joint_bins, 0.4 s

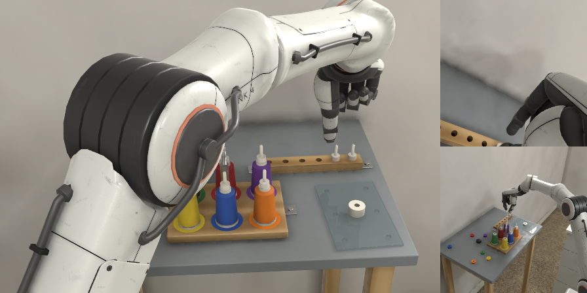R joints 33 36 68 12 46 -49, 759 -354 102, 8 -1 -100, 98 -16 8, 4, tips 21 48 177, 22 85 178, 9 62 105, -14 57 93, -30 56 84. Torso joints 342. Camera -87 -207 627, 83 6 -55, 4 -100 -5

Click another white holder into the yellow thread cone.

130 141 118 133 125 124 9 128 128 128 128 129 128 128 128 129 128 128 128 128 128 128 128
